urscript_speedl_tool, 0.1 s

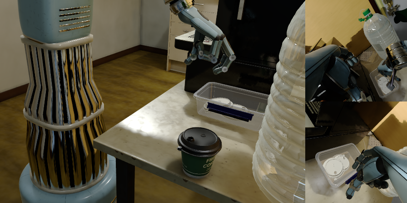R 150 242 765, -24 97 2, 96 24 -12, 66, tips 16 48 128, 26 130 127, 7 130 127, -10 63 72, -21 61 63. L 81 -40 888, 0 100 0, -85 0 52, 108, tips 16 -23 126, 25 -155 127, 6 -155 127, -11 -156 122, -28 -156 103. Camera 410, 2 43 90, 100 -4 0

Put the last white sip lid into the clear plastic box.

speedl(in_tool([-0.096, -0.167, -0.040, -0.30, 0.02, 0.08]), a=5) # right
rq_move(99) # right
set_thumb([0.000, 0.000, 0.000]) # right
set_index([0.000, 0.000, 0.000]) # right
set_middle([0.000, 0.000, 0.000]) # right
set_ring([0.000, 0.000, 0.000]) # right
set_little([0.000, 0.000, 0.000]) # right
speedl(in_tool([-0.002, 0.000, 0.000, 0.00, 0.00, 0.00]), a=5) # left
rq_move(0) # left
set_thumb([0.000, 0.000, 0.000]) # left
set_index([0.000, 0.000, 0.000]) # left
set_middle([0.000, 0.000, 0.000]) # left
set_ring([0.000, 0.000, 0.000]) # left
set_little([0.000, 0.000, 0.000]) # left
